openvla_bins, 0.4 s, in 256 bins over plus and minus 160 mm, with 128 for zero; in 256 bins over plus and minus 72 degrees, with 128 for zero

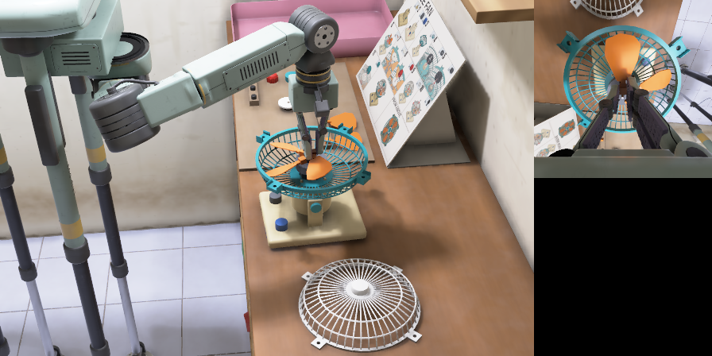R 89 -63 1573, 3 80 60, -99 12 -11, 11. Base. Camera 1084, -3 -81 -59

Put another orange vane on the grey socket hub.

129 134 134 128 128 128 0 128 128 128
